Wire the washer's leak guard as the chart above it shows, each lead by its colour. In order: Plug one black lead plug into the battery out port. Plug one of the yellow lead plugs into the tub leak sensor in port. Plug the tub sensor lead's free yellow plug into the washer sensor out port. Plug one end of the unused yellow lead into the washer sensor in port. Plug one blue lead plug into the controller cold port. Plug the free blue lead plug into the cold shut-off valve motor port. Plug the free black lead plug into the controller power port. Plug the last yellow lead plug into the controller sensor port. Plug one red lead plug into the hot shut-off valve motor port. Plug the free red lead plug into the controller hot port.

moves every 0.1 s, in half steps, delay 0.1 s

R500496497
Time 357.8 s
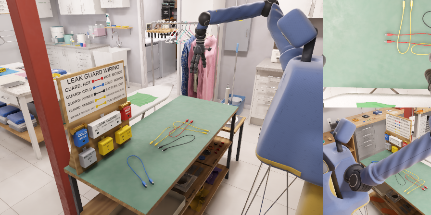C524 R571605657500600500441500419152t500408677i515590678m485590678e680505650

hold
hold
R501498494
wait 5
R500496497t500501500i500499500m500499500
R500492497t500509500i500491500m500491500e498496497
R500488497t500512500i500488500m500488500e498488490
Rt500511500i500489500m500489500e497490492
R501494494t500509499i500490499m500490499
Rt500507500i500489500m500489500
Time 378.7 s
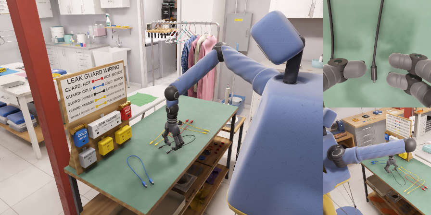C524 R514701551500600500565500424029t500474658i515524660m485524660e595565601

R444462539
R443464540
R452470533
R466476524e488488494
R482484513
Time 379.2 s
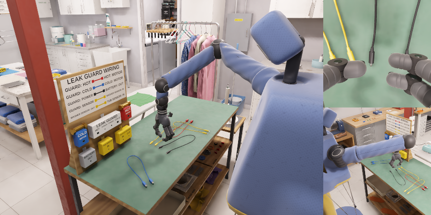C524 R501693560500600500565500424029t500474658i515524660m485524660e591562599

hold
hold
R502510499502498503500t500503500i500496500m500496500
R503528500505498504500t500504500
R506548501506500505500
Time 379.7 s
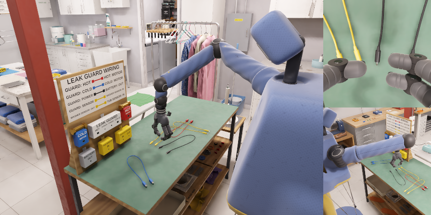C524 R500695562499600502565502424024t500476658i515522660m485522660e589562599

R507562500509500509500t500501499
R506556501507500507500t500505497i500495498m500495498e500532507
R504540499503500505500t500500499i500499500m500499500
R500526497502500503500t500504498i500495498m500495498
R502520496t500499502i500502501m500502501
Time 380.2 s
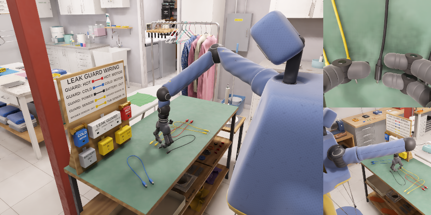C524 R501709563494600507565509425017t500479657i515518659m485518659e588569600

R500514497t500499502
R500506497
R500500497
R500498497
hold
Ri500502501
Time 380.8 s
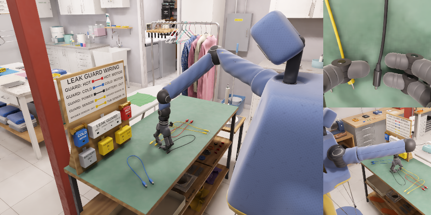C524 R500711563494600507565509425020t500478659i515520660m485520660e588571600

Rm500501501
hold
R499500496
R497504495m500502501
R497504495
Ri500502502
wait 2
Rt500505500i500496501m500496501
hold
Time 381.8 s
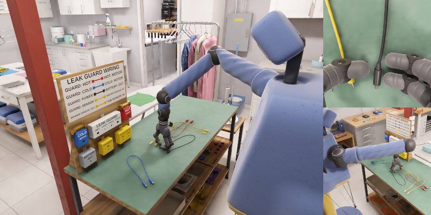C524 R500711563494600507565509425019t500478659i515520659m485520659e587571600

Rt500505500i500496501
Rt500504500i500496501m500496501
Rt500503500i500496501m500496501
Rt500503500i500496501m500496501
Rt500499500i500496501m500496501
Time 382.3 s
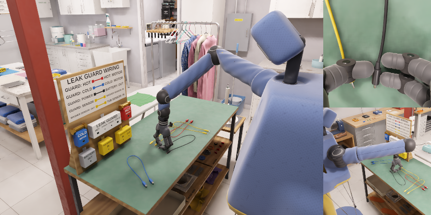C524 R500711562494600507565509425007t500485659i515514659m485514660e587571600

Ri500496501m500501501
Ri500495500
Ri500495500m500502500
Ri500495500
hold
